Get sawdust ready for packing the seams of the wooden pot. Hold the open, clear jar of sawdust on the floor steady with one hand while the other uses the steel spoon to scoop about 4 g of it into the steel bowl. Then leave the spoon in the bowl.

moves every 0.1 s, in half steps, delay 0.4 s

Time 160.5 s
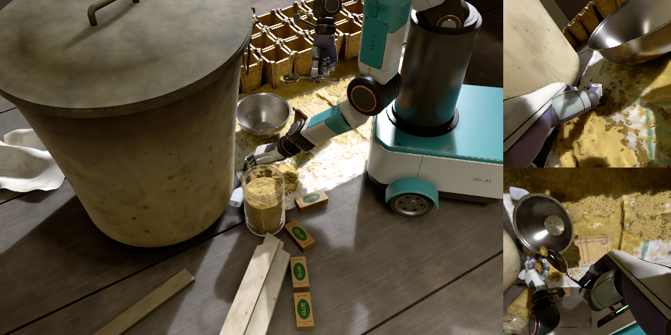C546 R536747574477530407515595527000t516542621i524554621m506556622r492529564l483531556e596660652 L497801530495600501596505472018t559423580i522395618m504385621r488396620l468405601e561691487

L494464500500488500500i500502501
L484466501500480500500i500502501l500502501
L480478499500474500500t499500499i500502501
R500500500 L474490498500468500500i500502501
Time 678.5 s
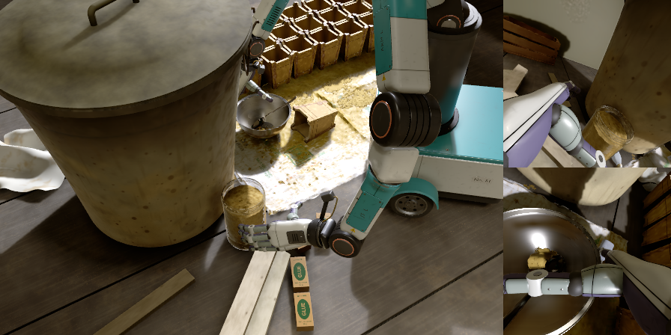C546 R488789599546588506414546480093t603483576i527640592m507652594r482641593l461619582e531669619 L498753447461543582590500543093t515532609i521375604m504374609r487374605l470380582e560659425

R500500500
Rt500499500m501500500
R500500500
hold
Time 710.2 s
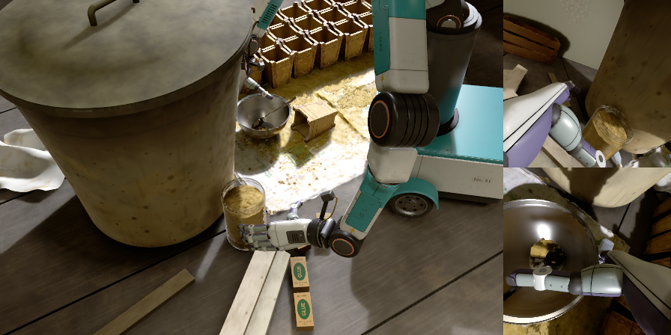C546 R487786601547586519420551469093t603493582i525634599m504640607r483636599l462617585e528667619 L498753447461543582590500543093t515532609i521375604m504374609r487374605l470380582e559659424

L498498502
hold
Rt500499500
Rt500499500
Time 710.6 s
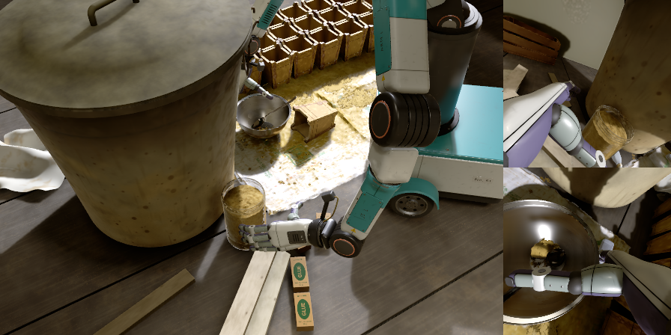C546 R487786601547586520420551469093t603492582i525634599m504640607r483636599l462617585e528667618 L499753447461543581590500544093t515532609i521375604m504374609r487374605l470380582e560659424

hold
R500498498t500501500 L502500498
hold
hold
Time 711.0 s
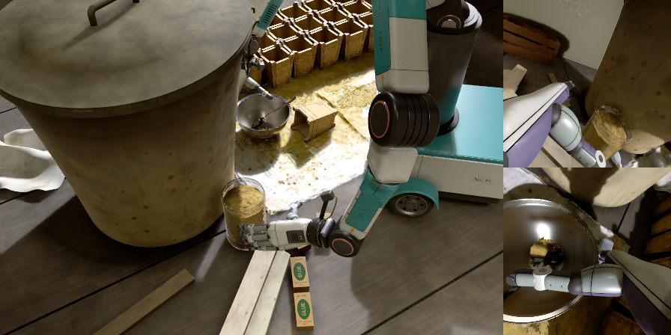C546 R487786601547586519420551469093t603493582i525634599m504640607r483636599l462617585e528667619 L498753448461543582590500543093t515532609i521375604m504374609r487374605l470380582e559658424

Rt500499500
Rt500499500
hold
R500500498
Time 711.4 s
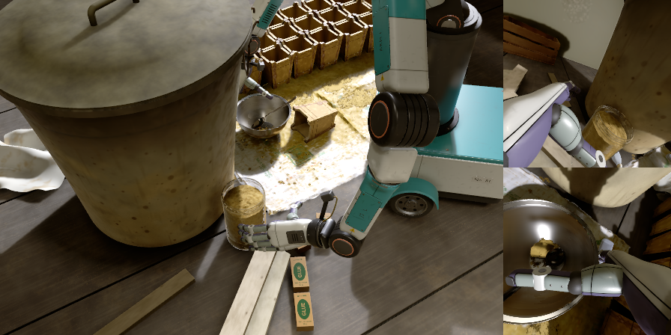C546 R487786601547586519420551469093t603493582i525634599m504640607r483636599l462617585e528667619 L498753447461543582590500543093t515532609i521375604m504374609r487374605l470380582e559659424

Rt500501500
hold
hold
R500498500t500499500
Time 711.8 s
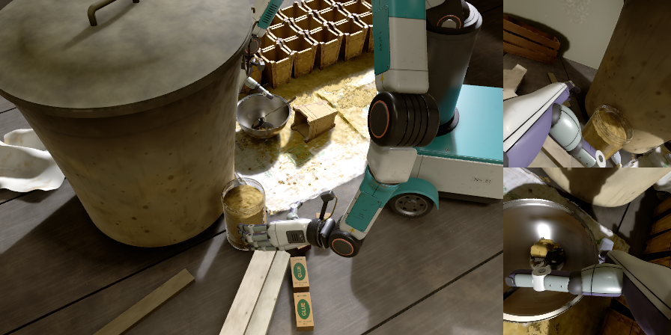C546 R487786601548586519420551469093t603492582i525634599m504640607r483636599l462617585e529667619 L498753448461543582590500543093t515532609i521375604m504374609r487374605l470380582e559659424

Rt500499500
hold
Rt500501500
hold
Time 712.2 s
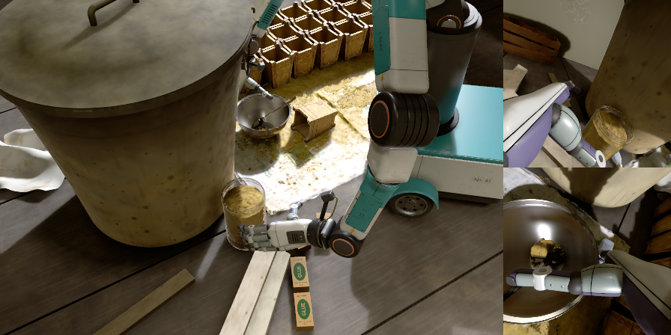C546 R487786601547586520420551469093t603493582i525634599m504640607r483636599l462617585e528667619 L498753447461543582590500543093t515532609i521375604m504374609r487374605l470380582e559659424

hold
Rt500499500
Rt500499500
hold
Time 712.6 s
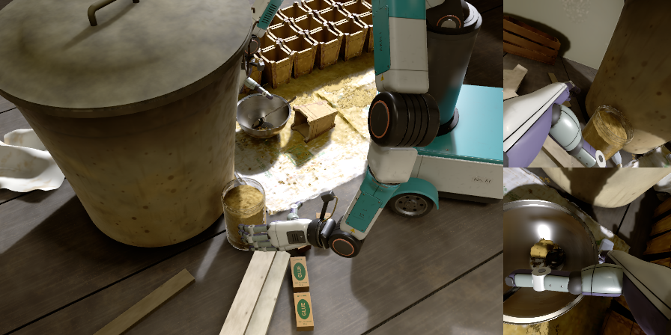C546 R487786601547586520420551469093t603492582i525634599m504640607r483636599l462617585e528667619 L498753447461543582590500543093t515532609i521375604m504374609r487374605l470380582e559659424

hold
Rt500501500
hold
R500494500
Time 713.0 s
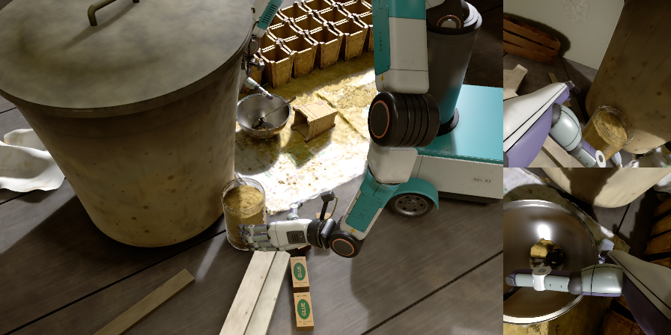C546 R487786601547586520420551469093t603492582i525634599m504640607r483636599l462617585e528667619 L498753447461543582590500543093t515532609i521375604m504374609r487374605l470380582e559659424

R498482498502500502500t500499500
R489482493502500506500t500499500
R481490487505500510500
R475500482507500514500t500501500e487496483
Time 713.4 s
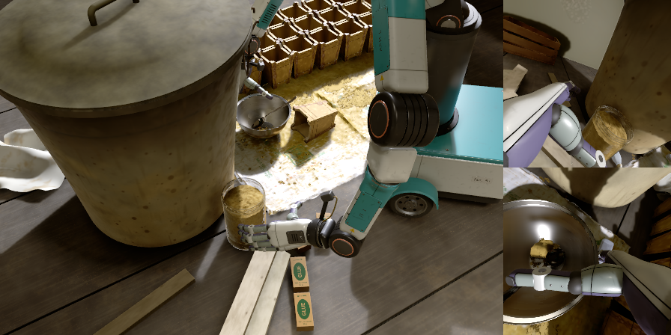C546 R487786601547586520420551469093t603493582i525634599m504640607r483636599l462617585e528667619 L498753447461543582590500543093t515532609i521375604m504374609r487374605l470380582e559659424

R473504480507498514500
R470508478507496514500
R472508478509498513500t500499500
R472508478509498513500t500499500
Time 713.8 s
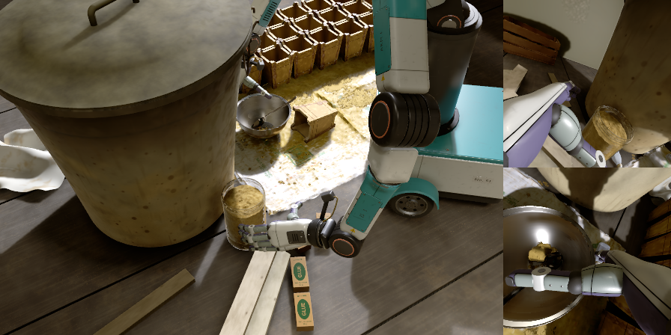C546 R484783599544587522418549470093t603492582i525634599m504640607r483636599l462617585e527665621 L498753447461543582590500543093t515532609i521375604m504374609r487374605l470380582e559659424

R470508478509498513500
R475510480507498512500t500501500
R483512487505498508500
R494514494
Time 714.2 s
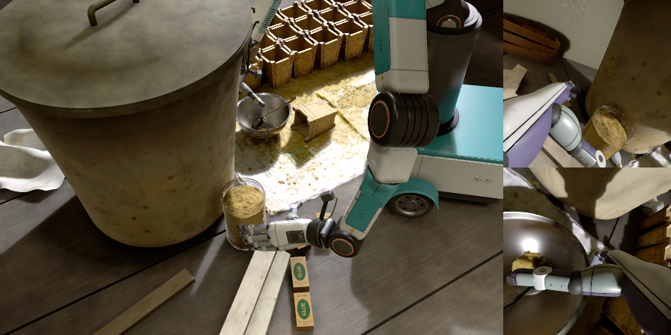C546 R478785595534590527414542471093t603493582i525634599m504640607r483636599l462617585e525666614 L498753447461543582590500543093t515532609i521375604m504374609r487374605l470380582e559659424

R498512498t500499500
R498512500
R500512500
R498512496t500501500
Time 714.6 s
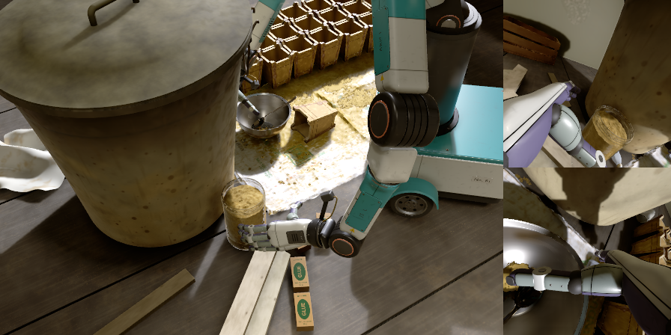C546 R472787591527591532411536472093t603493582i525634599m504640607r483636599l462617585e525669605 L498753447461543582590500543093t515532609i521375604m504374609r487374605l470380582e559659424

R498512498
R504508502t500501500
R509504507t500499500
R511500509500500498500t500499500
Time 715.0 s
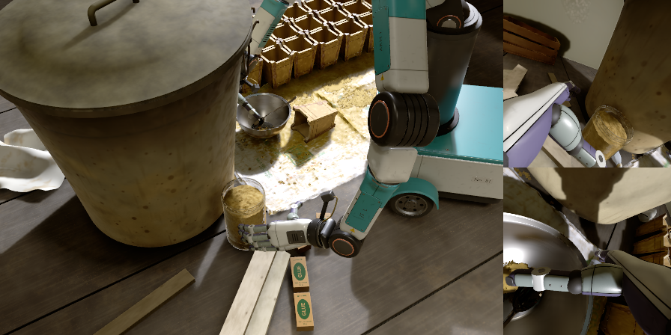C546 R472790591527591533411536472093t603492582i525634599m504640607r483636599l462617585e526672598 L498753447461543582590500543093t515532609i521375604m504374609r487374605l470380582e559659424

R513498509500500496500
R511498511500500496500t500501500
R511498509500500496500
R511498507500500496500
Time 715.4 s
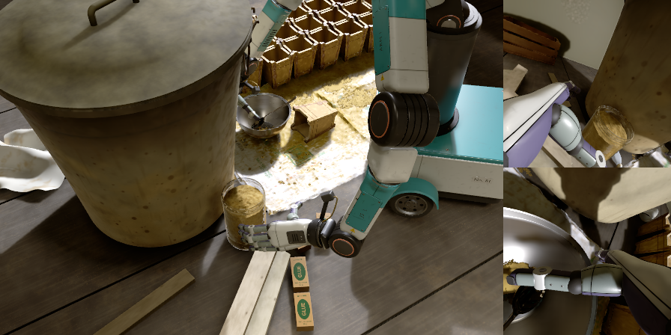C546 R472792591527591533411536472093t603493582i525634599m504640607r483636599l462617585e528674593 L498753447461543582590500543093t515532609i521375604m504374609r487374605l470380582e559659424

R511498509500500494500t500499500
R511498509500500494500t500499500
R511496507500500494500
R508498505t500501500
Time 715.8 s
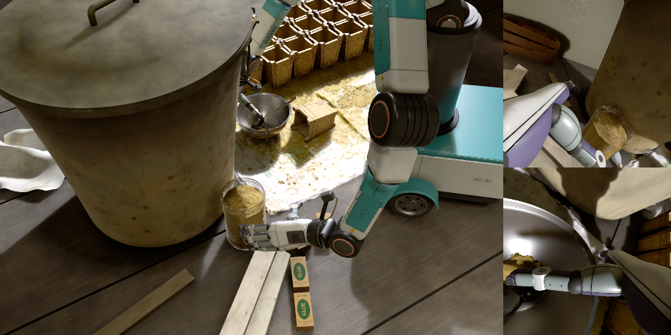C546 R475792593529590532412539472093t603493582i525634599m504640607r483636599l462617585e528673598 L498753447461543582590500543093t515532609i521375604m504374609r487374605l470380582e559659424

R504498504
L500498500
Rt500499500
R500500500 L498500502
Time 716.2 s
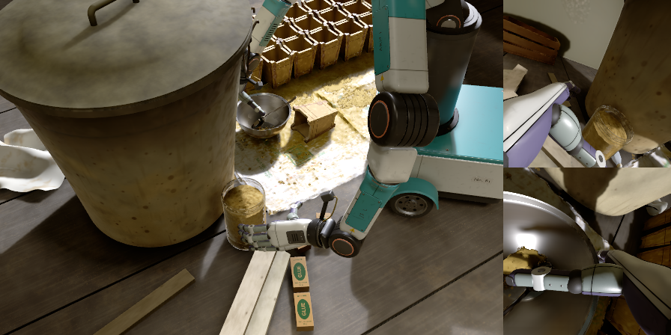C546 R478792595533589532414542472093t603493582i525634599m504640607r483636599l462617585e528672601 L498753447461543582590500543093t515532609i521375604m504374609r487374605l470380582e559659425

Rt500499500
Rt500501500
R500498500 L500498500
R502498502500500498500
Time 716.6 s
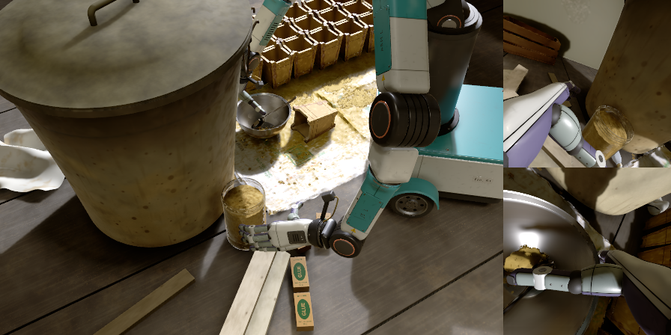C546 R478792596533589532414543472093t603494583i525634599m504640607r483636599l462617585e528672602 L499753447461543582590500544093t515532609i521375604m504374609r487374605l470380582e560658424

R505498508t499500500
R507498510496498496500t500499500 L502500498
R509498513494496496500
R511498515496496496500
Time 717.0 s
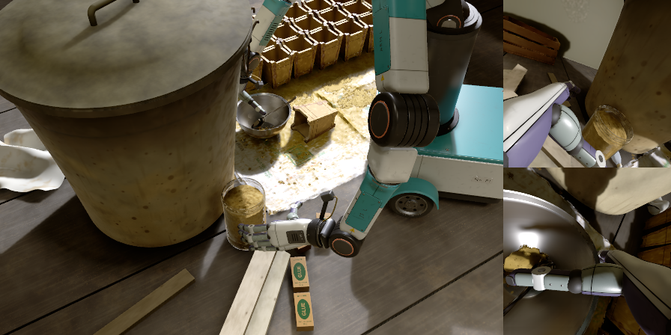C546 R478792596534589532414543472093t603493582i525634599m504640607r483636599l462617585e528672602 L498753447461543582590500543093t515532609i521375604m504374609r487374605l470380582e559659424

R511498515496496494500t500501500 L500498500
R509496513494496494500
R509498513494498496500t500501500
R509498513496498496500t500499500
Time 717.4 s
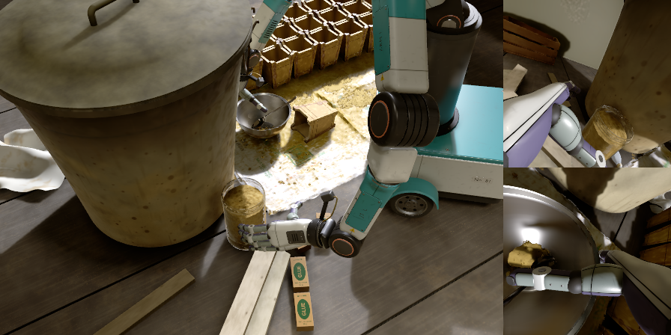C546 R480792598535588531416544469093t603493583i525634599m504640607r483636599l462617585e528672605 L498753447461543582590500543093t515532609i521375604m504374609r487374605l470380582e559659425

R509498513496498494500
R509498513496498496500t500499500
R507498508t500501500
R502498504498500500500
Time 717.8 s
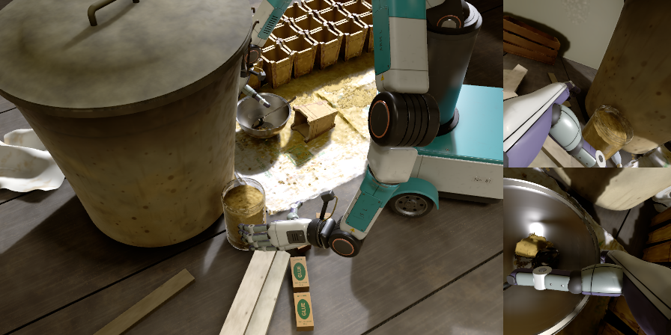C546 R482791601537588528418546466093t603494582i525634599m504640607r483636599l462617585e529672609 L498753447461543582590500543093t515532609i521375604m504374609r487374605l470380582e559658424

hold
Rt500499500
R500500500
Rt500499500
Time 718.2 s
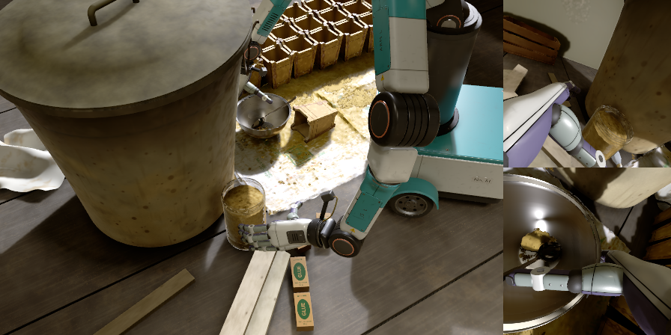C546 R484791603539588526420547463093t603493582i525634599m504640607r483636599l462617585e530672611 L498753447461543582590500543093t515532609i521375604m504374609r487374605l470380582e559658424

R502498502500498498500t500501500
R507496510498496496500
R511496517496496496500
R513498517494496496500t500499500
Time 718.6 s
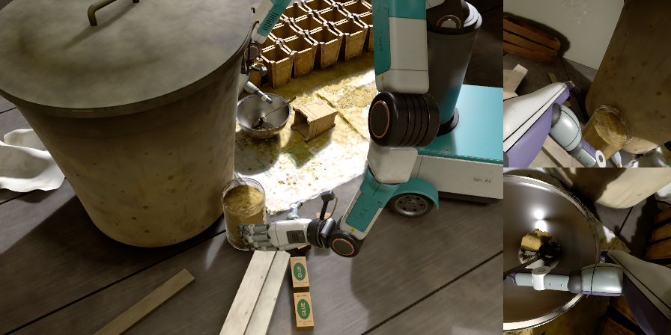C546 R484791604539588526420547463093t603493583i525634599m504640607r483636599l462617585e530672611 L498753447461543582590500543093t515532609i521375604m504374609r487374605l470380582e559658424

R513498515494496496500
R513498517496496496500t500499500
R513498517496496496500t500501500
R513500515496496498500 L500500500
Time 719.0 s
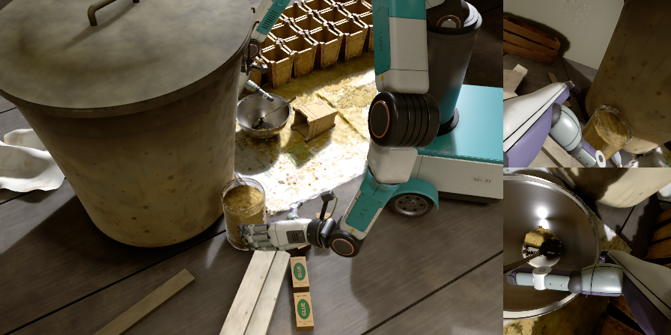C546 R485791606541588525422548460093t603494582i525634599m504640607r483636599l462617585e531671613 L498753447461543582590500543093t515532609i521375604m504374609r487374605l470380582e559658424

R515500517496496498500 L498500502
R515498517496498498500t500499500
R513498515496498498500e505496518
R513500513496496498500t500499500e503496514 L500498500
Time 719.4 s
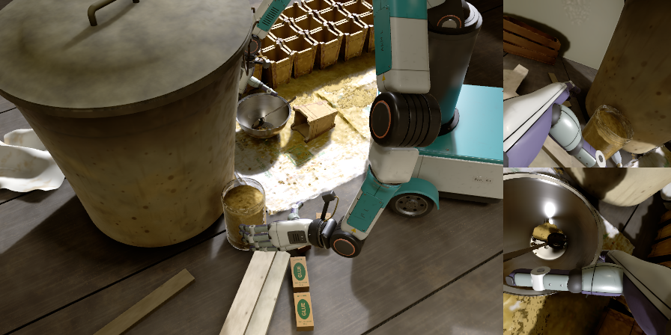C546 R488791609542588523425548456093t603493583i525634599m504640607r483636599l462617585e533672615 L499753447461543581590500544093t515532609i521375604m504374609r487374605l470380582e560658424

R509500511t500501500e505498510
R504498504e504498506
Re502498500 L502500498
Rt500499500
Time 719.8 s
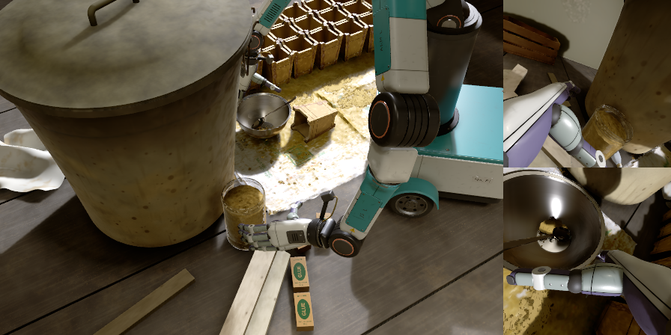C546 R491791612543588521426548452093t603493583i525634599m504640607r483636599l462617585e535671619 L498753448461542582590500543093t515532609i521375604m504374609r487374605l470380582e559659424

hold
R498498498502498500500t500499500 L500498500
R496494500510496497500t500501500
R492492501518494495500
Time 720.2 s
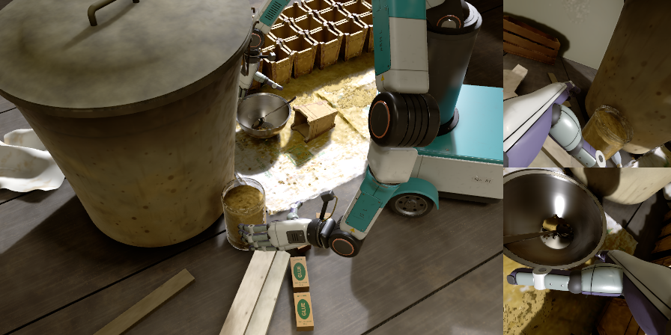C546 R493791614543588521427547451093t603494582i525634599m504640607r483636599l462617585e535671621 L498753447461543582590500543093t515532609i521375604m504374609r487374605l470380582e559659424

R488490499524492494500 L500500500
R484490497526492494500t500499500
R484490501528492494500
R488490501524494494500t500499500
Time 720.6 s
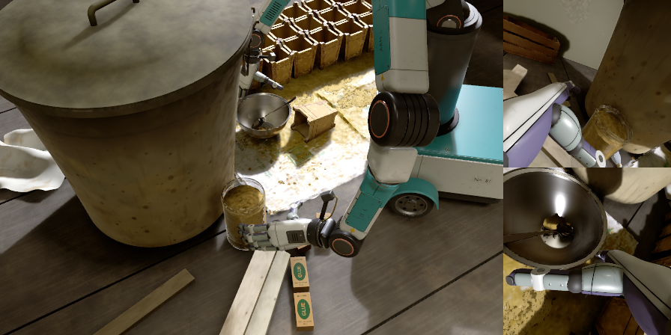C546 R492790614543587524428550452093t603493583i525634599m504640607r483636599l462617585e534671620 L498753448461543582590500543093t515532609i521375604m504374609r487374605l470380582e559659424

R498492502516500495500t500501500
R508494505510506495500
R517496507504510498500 L500498500
R520498505502512498500t500499500
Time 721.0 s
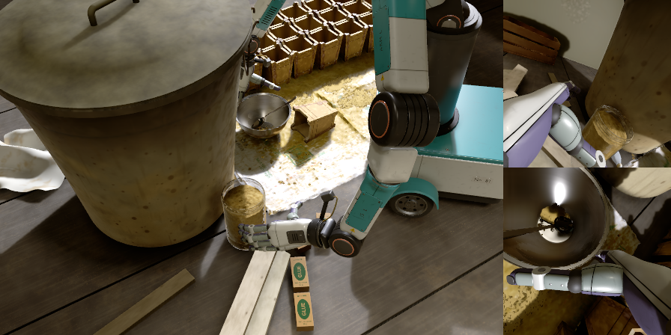C546 R490788614545580540433560457093t603494583i525634599m504640607r483636599l462617585e529669615 L498753447461543582590500543093t515532609i521375604m504374609r487374605l470380582e559659425

R520498505500514498500
R522498502498514498500t500499500
R522498504500516500500t500501500e501492520
R520500501500516500500e501492516
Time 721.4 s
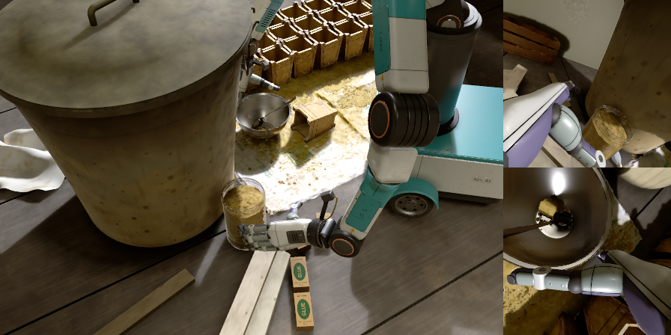C546 R490787615549573548434567465093t603494583i525634599m504640607r483636599l462617585e527668614 L498753447461543582590500543093t515532609i521375604m504374609r487374605l470380582e559659424

R520500501498516500500
R522500500498516500500t500499500
R522498498500514500500
R522500498500514500500t500499500
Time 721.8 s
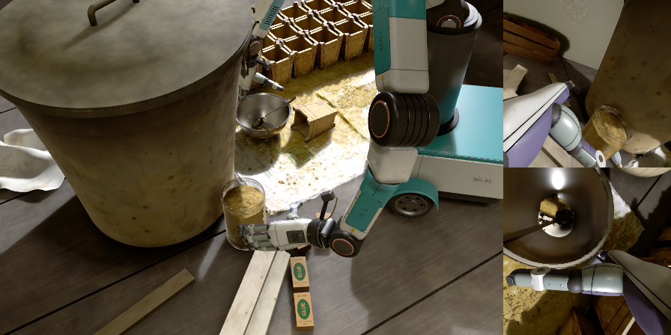C546 R495787616554573542432567472093t603493583i525634599m504640607r483636599l462617585e528667618 L498753447461543582590500543093t515532609i521375604m504374609r487374605l470380582e559658424

R520500499498516500500t500501500
R520498501498516500500
R522498496498516500500 L500500500
R522498498498516500500t500499500 L498500502
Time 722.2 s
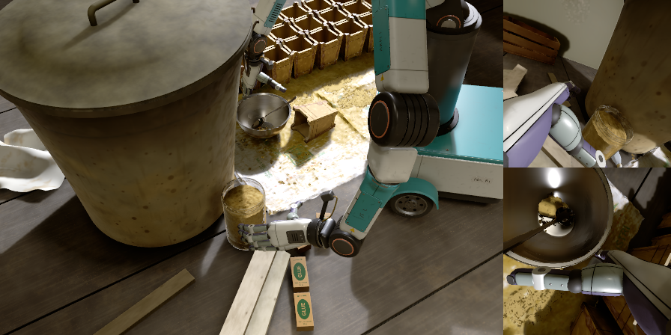C546 R500787616559573535428567481093t603493583i525634599m504640607r483636599l462617585e530666622 L498753448461543582590500543093t515532609i521375604m504374609r487374605l470380582e559659424

R520500499498516500500
R518500499496514500500
R516498499496512500500t500501500
R512498497498508500500
